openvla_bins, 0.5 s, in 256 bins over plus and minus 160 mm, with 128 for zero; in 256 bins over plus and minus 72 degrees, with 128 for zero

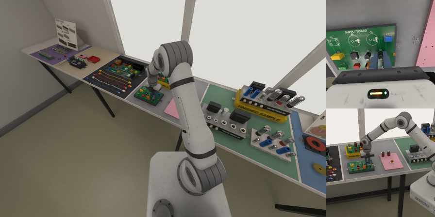R -72 -106 880, 1 60 80, 88 38 -29, 14. Base. Head 0 53. Camera 683, 0 -60 -80

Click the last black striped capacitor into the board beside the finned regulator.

128 126 126 128 128 128 1 128 128 128 128 128
